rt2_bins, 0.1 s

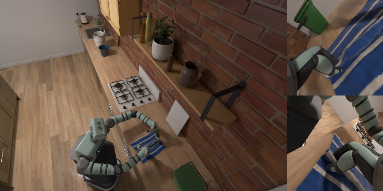R 474 136 12, 0 1 -100, -78 63 1, 13, tips 12 20 104, 17 48 105, 4 45 105. L 619 304 13, 0 -1 -100, -78 63 -1, 1, tips 12 -25 105, 18 -39 104, 3 -39 105. Camera 697 -514 1590, -21 65 -73, 94 34 3

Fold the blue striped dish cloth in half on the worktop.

0 128 128 128 128 128 128 240 129 130 128 128 127 128 128 126 128 128 128 128 128 128 128 254 128 126 128 128 128 128 128 128 128
